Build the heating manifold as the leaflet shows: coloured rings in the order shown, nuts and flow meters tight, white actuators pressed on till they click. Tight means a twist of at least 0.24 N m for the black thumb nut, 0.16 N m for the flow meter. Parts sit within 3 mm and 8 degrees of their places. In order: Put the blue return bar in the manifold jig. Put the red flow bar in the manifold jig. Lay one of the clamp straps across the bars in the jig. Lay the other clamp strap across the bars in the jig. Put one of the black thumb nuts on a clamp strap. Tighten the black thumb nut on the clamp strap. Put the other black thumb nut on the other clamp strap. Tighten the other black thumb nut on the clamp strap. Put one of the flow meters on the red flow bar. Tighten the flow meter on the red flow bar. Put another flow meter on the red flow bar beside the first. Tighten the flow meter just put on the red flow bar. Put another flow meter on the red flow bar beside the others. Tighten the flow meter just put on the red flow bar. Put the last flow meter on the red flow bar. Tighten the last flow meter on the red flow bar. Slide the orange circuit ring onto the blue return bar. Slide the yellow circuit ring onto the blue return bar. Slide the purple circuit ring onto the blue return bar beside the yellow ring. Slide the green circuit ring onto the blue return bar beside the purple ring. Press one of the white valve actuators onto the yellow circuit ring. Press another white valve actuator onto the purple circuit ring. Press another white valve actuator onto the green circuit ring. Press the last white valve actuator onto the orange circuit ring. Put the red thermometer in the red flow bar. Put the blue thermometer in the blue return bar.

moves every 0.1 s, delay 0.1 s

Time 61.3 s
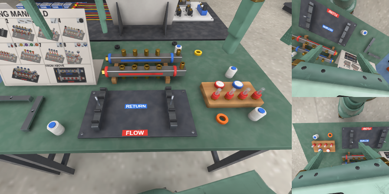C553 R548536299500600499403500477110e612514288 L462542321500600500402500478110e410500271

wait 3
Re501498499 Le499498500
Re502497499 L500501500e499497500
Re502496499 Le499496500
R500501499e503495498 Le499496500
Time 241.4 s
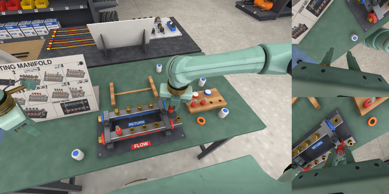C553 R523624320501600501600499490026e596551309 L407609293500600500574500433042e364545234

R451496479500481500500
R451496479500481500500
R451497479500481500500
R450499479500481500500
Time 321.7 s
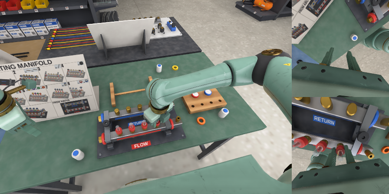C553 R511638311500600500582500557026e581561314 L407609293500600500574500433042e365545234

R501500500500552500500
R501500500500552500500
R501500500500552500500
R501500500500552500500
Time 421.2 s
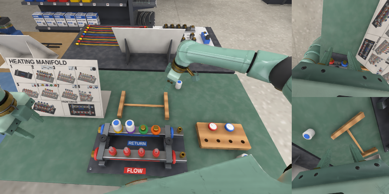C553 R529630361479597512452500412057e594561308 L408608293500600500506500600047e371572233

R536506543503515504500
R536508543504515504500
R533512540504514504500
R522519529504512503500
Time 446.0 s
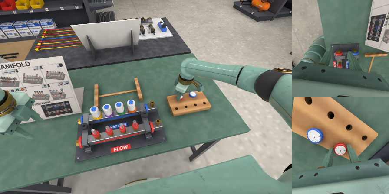C553 R547654359501600500446500416039e590571306 L408608293500600500506500600047e371572233

hold
hold
R500499500
hold
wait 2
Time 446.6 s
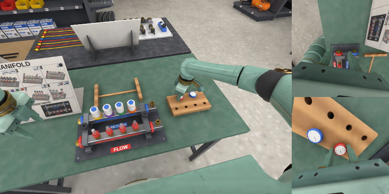C553 R547654359500600500446501416039e590571306 L408608293500600500506500600047e371572233

R500490500
R500478499
R497465495
R493458488499500500500
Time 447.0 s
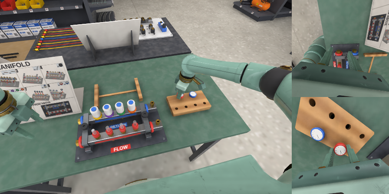C553 R547648358500600501446501416039e592569306 L408608293500600500506500600047e371572233

R484462477
R475470466
R471476460
R470479459
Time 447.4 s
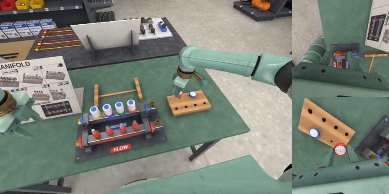C553 R539633348500600501446501416039e597562306 L408608293500600500506500600047e371572233

R470480458
R470480458
R470480459
R469480459
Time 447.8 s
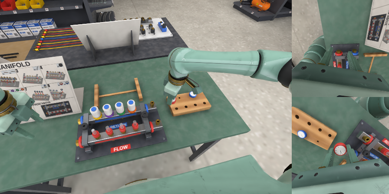C553 R526624331500600501446501416039e596558308 L408608293500600500506500600047e371572233

R469481458
R471486459
R478500471
R488514484
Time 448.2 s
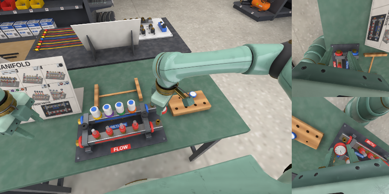C553 R514617315500600501446501416039e588554313 L408608293500600500506500600047e371572233

R495515492
R498507496500500500500
hold
hold
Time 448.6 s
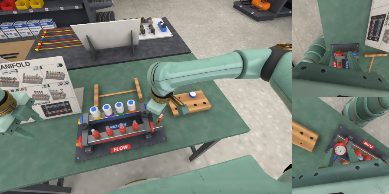C553 R511622311501600500446501416039e584558313 L408608293500600500506500600047e370572233

hold
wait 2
R501510502
R502519504
R502519503
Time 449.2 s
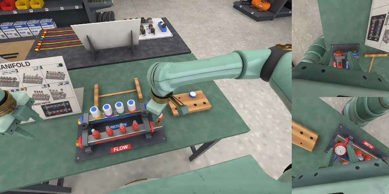C553 R512624312501600500446501416039e584559313 L408608293500600500506500600047e371572233

R501514501
R500511499
R500511499
R500512500
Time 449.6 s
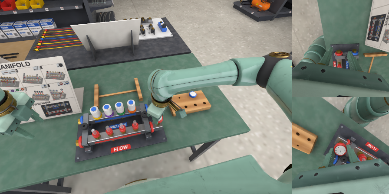C553 R512631313501600500446501416039e584563312 L408608293500600500506500600047e371572233

R500511500
R500506500
hold
hold
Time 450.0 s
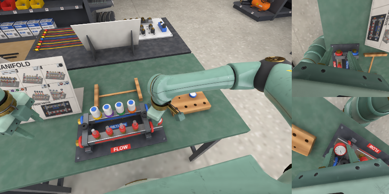C553 R512635313501600500446501416039e584565311 L408608293500600500506500600047e371572233

R500501500500500500515
R500501500500500500512
hold
hold
